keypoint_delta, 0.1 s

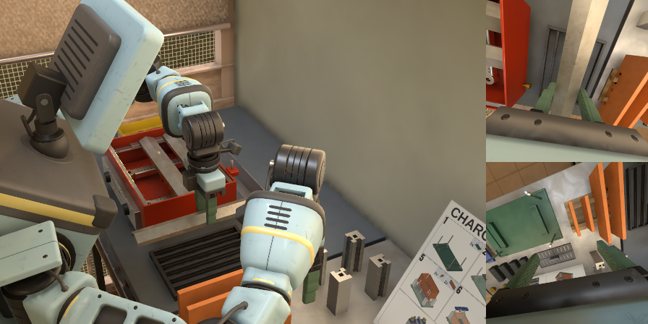R 88 701 776, 0 100 0, -37 0 93, 110. L -79 799 1080, 0 100 0, 46 0 -89, 44. Base. Camera 943, 0 53 85, 100 0 0

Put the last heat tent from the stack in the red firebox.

R500500500 L481467524503501514498501487 B500500500
